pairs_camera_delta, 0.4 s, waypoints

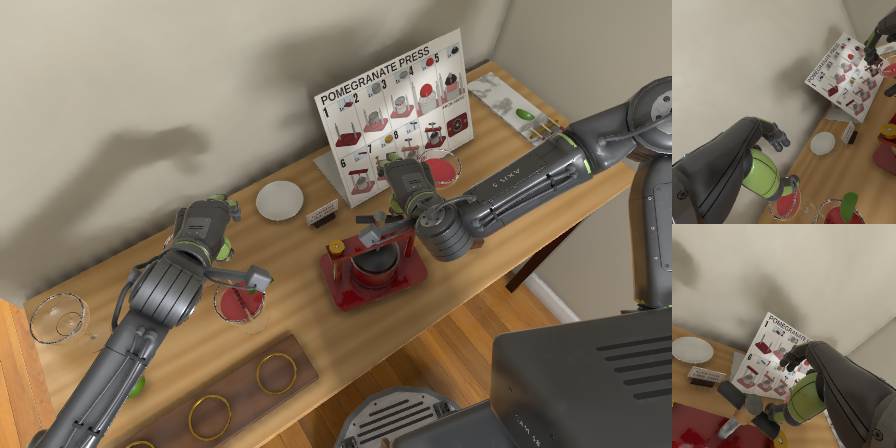R 103 -63 792, -7 12 99, -21 -97 10, 59, tips 17 11 125, 24 85 125, 7 85 125, -10 40 66, -21 39 59. L -178 17 694, 2 20 98, 0 98 -20, 44, tips 15 -18 124, 24 -77 125, 7 -76 125, -10 -40 66, -21 -40 59. Base. Camera 915, -2 -50 -87

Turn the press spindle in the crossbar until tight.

R: position x=-26 y=+48 z=-24 rotation rx=+0.0 ry=+0.2 rz=-0.2 grip=+3 thumb thumb_x=-4 thumb_y=-4 thumb_z=-1 middle middle_x=-1 middle_y=+0 middle_z=+0 ring ring_x=+0 ring_y=+0 ring_z=+0 little little_x=+1 little_y=+0 little_z=-1 | L: position x=-1 y=+1 z=+0 thumb thumb_x=+0 thumb_y=+0 thumb_z=+0 index index_x=+0 index_y=+0 index_z=+0 middle middle_x=+0 middle_y=+0 middle_z=+0 ring ring_x=+0 ring_y=+0 ring_z=+0 little little_x=+0 little_y=+0 little_z=+0 | base forward=+0 left=+0 turn_left=+0.0
